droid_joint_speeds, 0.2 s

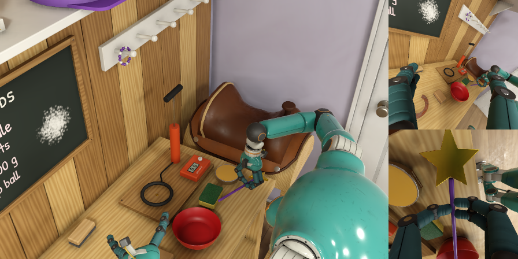R joints 42 70 -25 132 79 -92 -104, 355 -242 57, 0 16 -99, -96 27 5, 3, tips 0 -11 128, 12 9 130, -12 9 130. L joints 21 58 51 120 -66 76 -87, 412 339 387, 62 -75 -21, -66 -65 38, 126, tips 0 75 145, 12 -74 147, -12 -74 147. Torso joints 434. Camera -69 897 1290, 39 -68 -63, -87 -50 0

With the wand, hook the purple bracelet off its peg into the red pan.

[-0.33, 0.15, 0.43, -0.11, 0.37, 0.34, 0.19, 1.00, 0.000, 0.000, 0.000, 0.000, 0.000, 0.000, 0.000, 0.000, 0.000, 0.00, 0.00, 0.00, 0.00, 0.00, 0.00, 0.00, 0.00, 0.000, 0.000, 0.000, 0.000, 0.000, 0.000, 0.000, 0.000, 0.000, 0.000]
